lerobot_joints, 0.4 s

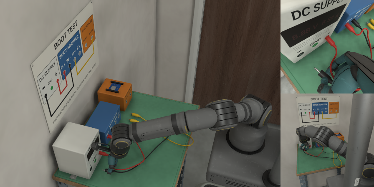R joints -68 54 -50 72 31 62 104, 503 322 37, 10 52 -85, 21 -84 -50, 1, tips 16 30 90, 15 48 92, 5 38 52. Torso joints 482. Base. Camera 159 953 1061, 25 -70 -67, -95 -32 -1
{"j1.pos": -67.9, "j2.pos": 53.6, "j3.pos": -50.1, "j4.pos": 72.2, "j5.pos": 30.9, "j6.pos": 62.4, "j7.pos": 104.4, "grip.pos": 1, "thumb_x.pos": 15.6, "thumb_y.pos": 29.6, "thumb_z.pos": 90.3, "index_x.pos": 15.2, "index_y.pos": 48.1, "index_z.pos": 92.1, "middle_x.pos": 5.4, "middle_y.pos": 37.7, "middle_z.pos": 52.5, "t1.pos": 481.6, "forward.pos": 0.0, "left.pos": 0.0, "turn_left.pos": 0.0}

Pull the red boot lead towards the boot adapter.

{"j1.pos": -66.1, "j2.pos": 55.0, "j3.pos": -49.3, "j4.pos": 69.6, "j5.pos": 31.7, "j6.pos": 62.7, "j7.pos": 104.7, "grip.pos": 0, "thumb_x.pos": 18.6, "thumb_y.pos": 51.6, "thumb_z.pos": 74.8, "index_x.pos": 20.7, "index_y.pos": 26.5, "index_z.pos": 75.4, "middle_x.pos": 5.4, "middle_y.pos": 37.7, "middle_z.pos": 52.4, "t1.pos": 481.6, "forward.pos": 0.0, "left.pos": 0.0, "turn_left.pos": 0.0}
